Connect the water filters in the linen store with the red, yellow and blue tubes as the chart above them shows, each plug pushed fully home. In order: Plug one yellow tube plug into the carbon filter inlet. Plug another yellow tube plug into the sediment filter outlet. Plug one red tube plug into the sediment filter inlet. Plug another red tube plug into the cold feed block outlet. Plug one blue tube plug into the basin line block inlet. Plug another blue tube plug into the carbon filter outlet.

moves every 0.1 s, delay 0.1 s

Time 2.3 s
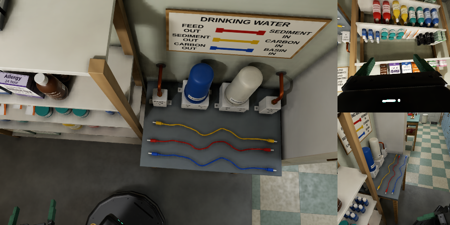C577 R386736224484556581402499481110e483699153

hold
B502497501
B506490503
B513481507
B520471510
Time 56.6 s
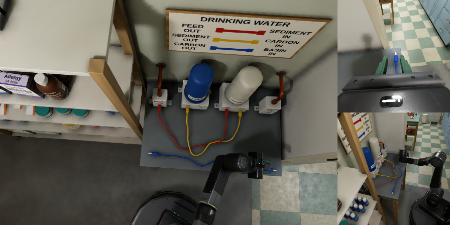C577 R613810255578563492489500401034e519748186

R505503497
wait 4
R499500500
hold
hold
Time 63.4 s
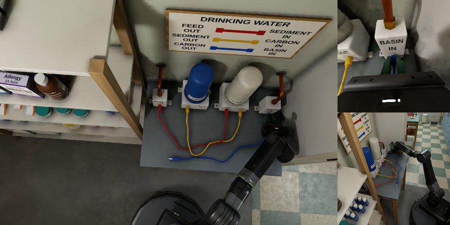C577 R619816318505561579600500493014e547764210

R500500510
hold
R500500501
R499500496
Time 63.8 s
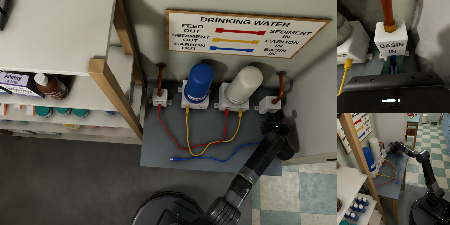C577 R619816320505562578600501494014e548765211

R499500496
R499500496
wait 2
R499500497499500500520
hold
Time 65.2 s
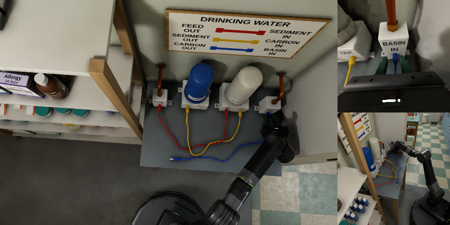C577 R617813317503561579600500496034e546763209

R462482478500482500500
R458486478500481500500
R456489479499481500500
R454492479499481500500
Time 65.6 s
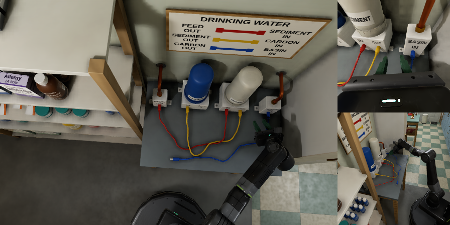C577 R598806306481562576597499525034e540756199

R454495479500480500500
R453496479500480501500
R453496479499480501500
R453497479499480500500
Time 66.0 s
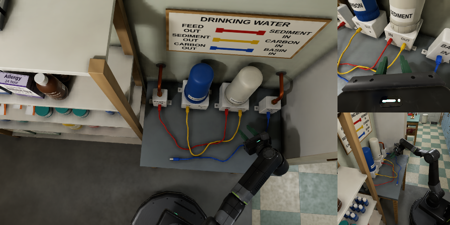C577 R581804299462562569588500548034e536753195

R453498479499480500500
R453499479499481500500
R454500479500481500500
R453500479500480500500
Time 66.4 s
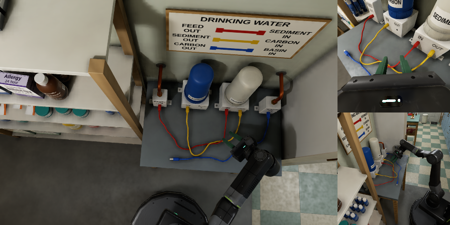C577 R559803289443562554568499573034e528750190

R454501479499480500500
R454502479499480500500
R455503479499480500500
R455503479500481500500
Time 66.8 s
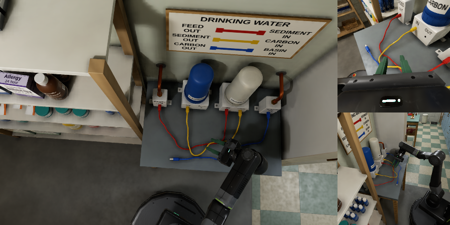C577 R539804280430563534544500590034e523748187

R455504479500481500500
R455505480500481500500
R457507481499481499500
R459509481499481499500
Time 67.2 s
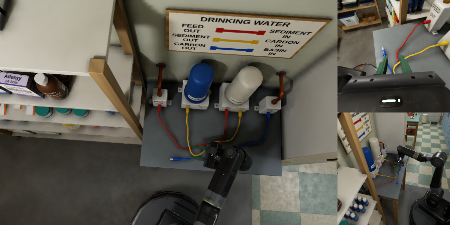C577 R522806272424563516521500598034e519747185

R466510484500485500500
R476510489500490500500
R487507494500494500500
R495503498
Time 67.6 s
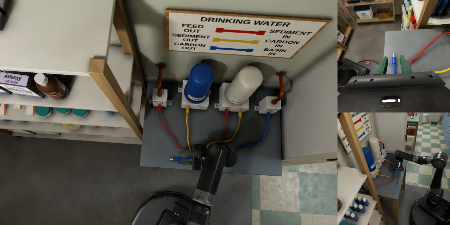C577 R509811267423564501501500600034e515747185

hold
hold
R498507499
R496516499
R494522499
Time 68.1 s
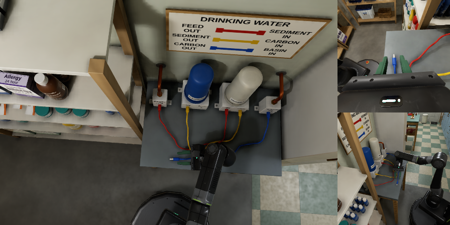C577 R508814266423564500500500600034e515747186

R493523499
R494519499
R496514500
R498507500
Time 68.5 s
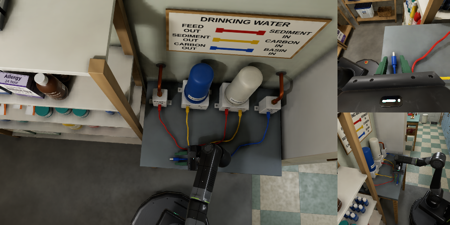C577 R506822266423564500500500600034e515748187

hold
hold
R500500499500500500466
R500500499
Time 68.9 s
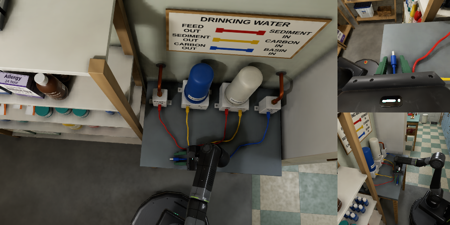C577 R505824266423564500500500600034e515748188

hold
hold
hold
hold
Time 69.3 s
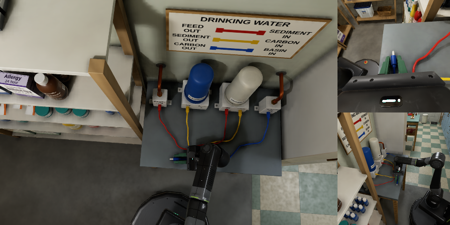C577 R505824266423564500500500600015e515748188

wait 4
R500491502500502500500
R501483506500504500500
R502479509500509500500
R503478512500515501500
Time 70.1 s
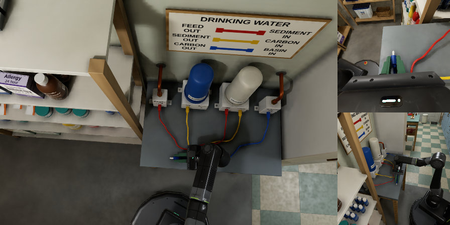C577 R506820268423564502503500600014e515747187

R503477513501517501500
R504477514501518500500
R506478515500518500500
R507479516500518500500
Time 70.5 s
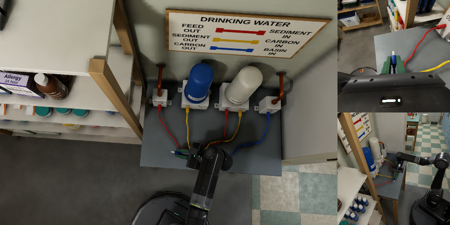C577 R507811274425563521527500596014e513746180

R508480517500518500500
R509481518500517500500
R511483519500517500500
R513485520500518500500
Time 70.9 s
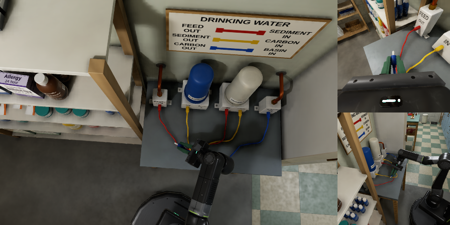C577 R511802281433563539551501586014e511745175

R514487520501518500500
R515490521501518499500
R516493521500518499500
R517496522500518500500
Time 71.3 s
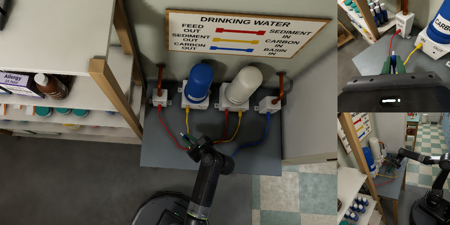C577 R517796292448564557574500567014e511745173

R517501521500518500500
R517505520500518500500
R517509519500518499500
R517513518500518499500
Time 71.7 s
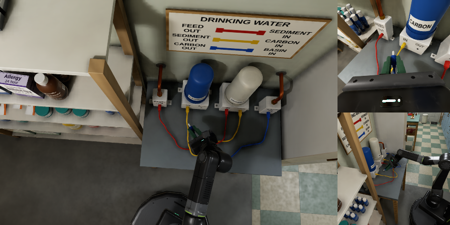C577 R525797301465564569589501545014e510745175

R516516516500518500500
R514518513500518500500
R513520511500518499500
R511521510500518499500
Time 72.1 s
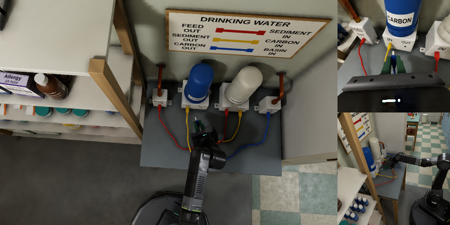C577 R532804308485564575598501519014e510746178

R510522508500517500500
R508521505501515500500
R505518503501511500500
R503514502500506500500
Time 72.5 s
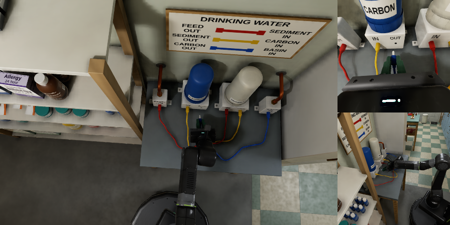C577 R536814311503564577600500496014e509746182

R502508501
hold
hold
hold
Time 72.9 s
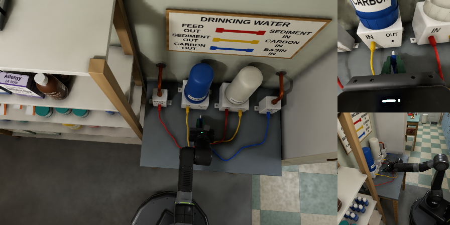C577 R536817312505564577600500493014e509747184

hold
hold
R501499498
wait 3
R500499507
R501498515501500499500
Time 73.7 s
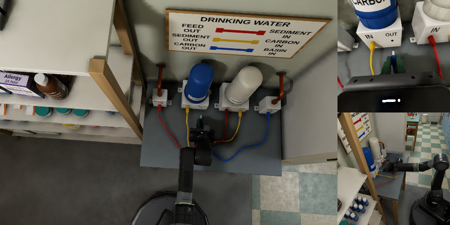C577 R536817312505564577600501493014e509746183

R501498520
R501498520
R502498517
R502498513
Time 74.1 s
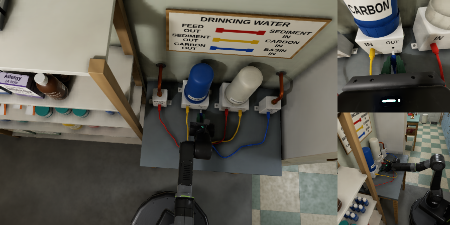C577 R537816320506564577600500493014e510748190

R501499510
R501499510
R501499512
R501499511
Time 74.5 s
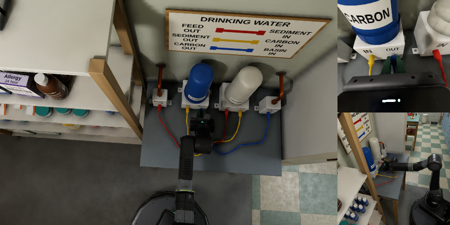C577 R537816324506564577600500493014e510749195

R501500510
R501500506
R501500501
R500500497
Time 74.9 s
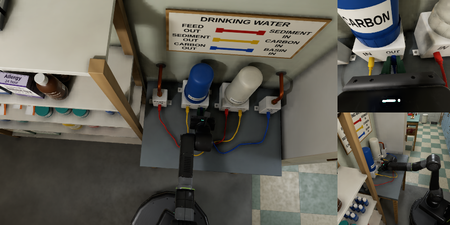C577 R537816326506564576600500493014e510750196

R500500496
hold
hold
R500499496500500500520
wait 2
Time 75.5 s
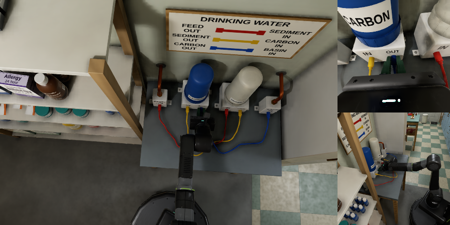C577 R537816326506563578600500493014e510750195

hold
R500499497
hold
R500495497
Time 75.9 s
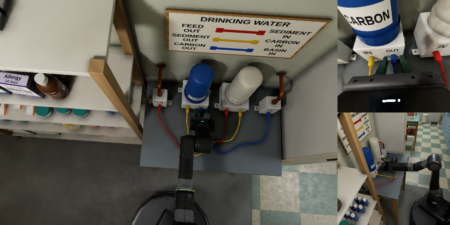C577 R537816325506563577600500493034e510749195

R500486493
R499476486
R499468479
R499463473501500500536
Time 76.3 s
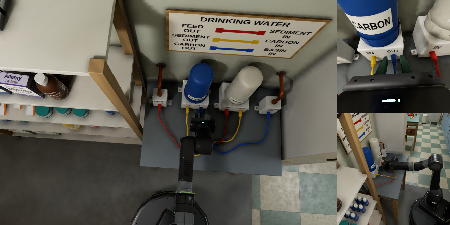C577 R537809321506563577600500493034e510747187

R500462468
R500464466501500500500
R500467467502500500500
R500472472
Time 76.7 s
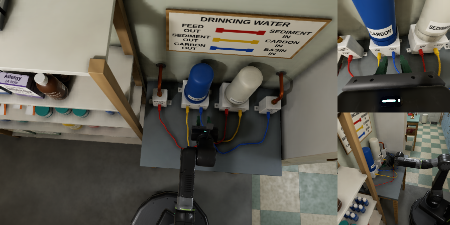C577 R537795309506562578600500493040e509745175

R500480480
R500489489
R500495495
hold
